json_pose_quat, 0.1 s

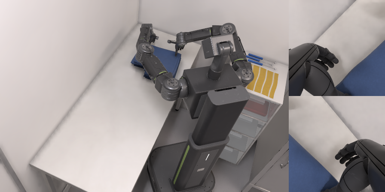R 591 -55 893, -7 5 -100, 87 -48 -9, 64, tips 12 1 104, 18 78 105, 3 78 105, -11 78 102, -23 78 91. L 703 101 894, -7 5 -100, -75 65 8, 65, tips 12 -1 104, 17 -78 105, 4 -78 105, -10 -78 102, -23 -79 90. Base. Camera -806 708 2268, 59 -24 -77, -27 -96 9
{"right": {"position": [0.591, -0.055, 0.893], "rotation": [0.039, -0.860, -0.508, 0.019], "gripper": 0.064, "thumb": [0.012, 0.001, 0.104], "index": [0.018, 0.078, 0.105], "middle": [0.003, 0.078, 0.105], "ring": [-0.011, 0.078, 0.102], "little": [-0.023, 0.078, 0.091]}, "left": {"position": [0.703, 0.101, 0.894], "rotation": [0.021, 0.416, -0.908, -0.037], "gripper": 0.065, "thumb": [0.012, -0.001, 0.104], "index": [0.017, -0.078, 0.105], "middle": [0.004, -0.078, 0.105], "ring": [-0.010, -0.078, 0.102], "little": [-0.023, -0.079, 0.090]}, "base": [0.000, 0.000, 0.000]}

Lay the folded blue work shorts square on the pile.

{"right": {"position": [0.593, -0.056, 0.898], "rotation": [0.039, -0.860, -0.509, 0.019], "middle": [0.004, 0.077, 0.105], "ring": [-0.011, 0.078, 0.103], "little": [-0.023, 0.079, 0.090]}, "left": {"position": [0.705, 0.100, 0.899], "thumb": [0.013, -0.001, 0.104], "middle": [0.004, -0.078, 0.106]}}
